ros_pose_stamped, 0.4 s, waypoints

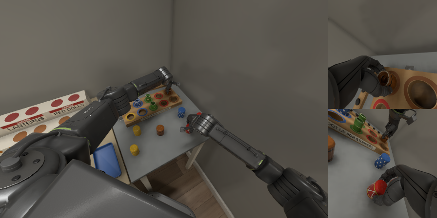R 501 33 39, 0 0 -100, 92 38 0, 36, tips 13 14 105, 20 63 106, 5 61 106, -9 34 55, -18 33 50. L 715 236 55, 0 2 -100, -98 -18 0, 35, tips 13 -14 105, 20 -62 105, 5 -62 106, -8 -36 47, -18 -35 43. Base. Head 22 51. Camera 126 29 618, 59 24 -78, 37 -93 0
right_pose: {position: {x: 0.5006, y: 0.0327, z: 0.0389}, orientation: {x: -0.555, y: -0.832, z: 0.000, w: 0.001}}
right_gripper: {position: 0.0355}
right_thumb: {thumb_x: 0.0128, thumb_y: 0.0140, thumb_z: 0.1046}
right_index: {index_x: 0.0201, index_y: 0.0630, index_z: 0.1056}
right_middle: {middle_x: 0.0052, middle_y: 0.0613, middle_z: 0.1056}
right_ring: {ring_x: -0.0086, ring_y: 0.0343, ring_z: 0.0549}
right_little: {little_x: -0.0184, little_y: 0.0327, little_z: 0.0499}
left_pose: {position: {x: 0.7154, y: 0.2359, z: 0.0555}, orientation: {x: -0.767, y: 0.642, z: 0.008, w: 0.009}}
left_gripper: {position: 0.0352}
left_thumb: {thumb_x: 0.0129, thumb_y: -0.0139, thumb_z: 0.1047}
left_index: {index_x: 0.0203, index_y: -0.0616, index_z: 0.1054}
left_middle: {middle_x: 0.0051, middle_y: -0.0618, middle_z: 0.1055}
left_ring: {ring_x: -0.0082, ring_y: -0.0364, ring_z: 0.0470}
left_little: {little_x: -0.0185, little_y: -0.0352, little_z: 0.0430}
base: {forward: 0.0000, left: 0.0000, turn_left: 0.000}
head: {pan: 0.383, tilt: 0.884}

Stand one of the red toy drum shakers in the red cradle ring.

right_pose: {position: {x: 0.5006, y: 0.0325, z: 0.0390}, orientation: {x: -0.555, y: -0.832, z: 0.001, w: 0.001}}
right_gripper: {position: 0.0178}
right_thumb: {thumb_x: 0.0132, thumb_y: 0.0264, thumb_z: 0.1028}
right_index: {index_x: 0.0193, index_y: 0.0558, index_z: 0.1043}
right_middle: {middle_x: 0.0052, middle_y: 0.0545, middle_z: 0.1035}
right_ring: {ring_x: -0.0086, ring_y: 0.0344, ring_z: 0.0544}
right_little: {little_x: -0.0180, little_y: 0.0326, little_z: 0.0492}
left_pose: {position: {x: 0.7154, y: 0.2363, z: 0.0524}, orientation: {x: -0.767, y: 0.642, z: 0.008, w: 0.010}}
left_gripper: {position: 0.0198}
left_thumb: {thumb_x: 0.0139, thumb_y: -0.0293, thumb_z: 0.1023}
left_index: {index_x: 0.0193, index_y: -0.0544, index_z: 0.1041}
left_middle: {middle_x: 0.0050, middle_y: -0.0536, middle_z: 0.1034}
left_ring: {ring_x: -0.0082, ring_y: -0.0366, ring_z: 0.0469}
left_little: {little_x: -0.0182, little_y: -0.0353, little_z: 0.0430}
base: {forward: -0.0002, left: -0.0001, turn_left: 0.000}
head: {pan: 0.381, tilt: 0.884}
